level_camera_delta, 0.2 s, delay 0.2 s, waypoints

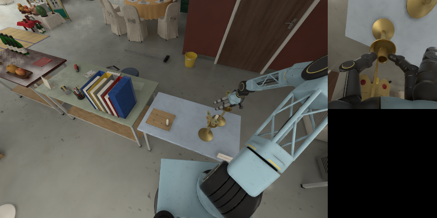R 568 876 674, 0 99 17, -100 1 -5, 30, tips 0 -27 175, 30 118 163, 0 26 178, -30 121 160. Base. Camera 1133, 0 81 59, 100 0 0

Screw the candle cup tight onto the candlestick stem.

R500500500500463494480t500501501i500507494m500498500r500503497 B500500500
